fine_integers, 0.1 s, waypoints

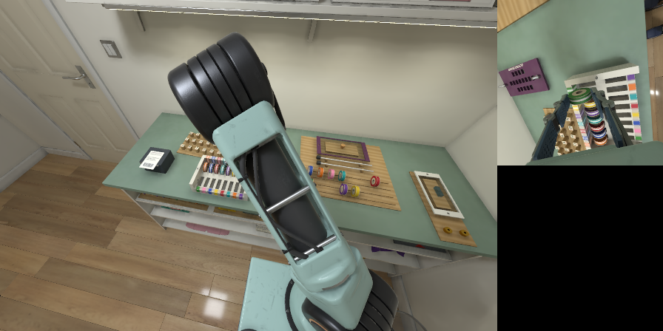R 503 271 936, 31 1 -95, -95 -2 -31, 51. Base. Camera -6 150 1563, 62 13 -78, 20 -98 0
50329,27126,93619,-20645,20304,-3208,5099,0,0,0

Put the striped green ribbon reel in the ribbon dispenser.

50224,27090,92015,-20654,20304,-3197,4197,19,15,4
